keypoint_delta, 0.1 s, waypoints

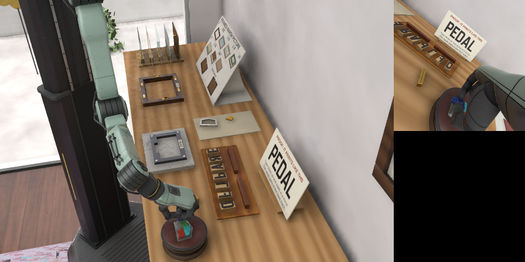R -94 1051 932, 1 100 1, 98 -1 18, 4, tips 23 39 129, 24 70 131, 8 54 76, -14 51 67. Base. Camera 1979, -3 60 80, 100 4 0

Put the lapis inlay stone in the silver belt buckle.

R496504491503499498494500498t501506498i501494497m500499501r500500500 B501500500
